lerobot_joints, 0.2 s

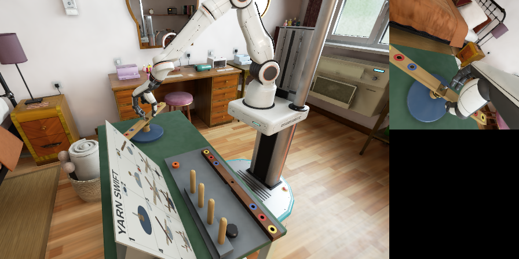R joints 23 23 112 -58 28 62, 590 -288 112, -10 -1 -100, 63 -78 -5, 47, tips 21 32 176, 33 100 178, 9 100 178, -14 57 93, -30 56 83. Torso joints 539. Base. Camera 882 619 577, -47 -71 -53, -84 55 0
{"j1.pos": 23.2, "j2.pos": 22.8, "j3.pos": 111.7, "j4.pos": -57.8, "j5.pos": 28.3, "j6.pos": 61.9, "grip.pos": 35, "thumb_x.pos": 21.4, "thumb_y.pos": 31.9, "thumb_z.pos": 176.3, "index_x.pos": 33.4, "index_y.pos": 100.3, "index_z.pos": 177.8, "middle_x.pos": 8.9, "middle_y.pos": 100.4, "middle_z.pos": 178.0, "ring_x.pos": -13.9, "ring_y.pos": 56.9, "ring_z.pos": 93.0, "little_x.pos": -30.3, "little_y.pos": 55.9, "little_z.pos": 83.3, "t1.pos": 538.9, "forward.pos": 0.0, "left.pos": 0.0, "turn_left.pos": 0.0}

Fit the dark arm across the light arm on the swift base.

{"j1.pos": 22.5, "j2.pos": 19.0, "j3.pos": 111.6, "j4.pos": -53.0, "j5.pos": 31.8, "j6.pos": 55.2, "grip.pos": 35, "thumb_x.pos": 21.6, "thumb_y.pos": 31.9, "thumb_z.pos": 176.3, "index_x.pos": 33.4, "index_y.pos": 100.6, "index_z.pos": 177.7, "middle_x.pos": 8.9, "middle_y.pos": 100.5, "middle_z.pos": 177.9, "ring_x.pos": -14.0, "ring_y.pos": 57.1, "ring_z.pos": 94.1, "little_x.pos": -30.3, "little_y.pos": 54.9, "little_z.pos": 84.3, "t1.pos": 539.0, "forward.pos": 0.0, "left.pos": 0.1, "turn_left.pos": 0.0}
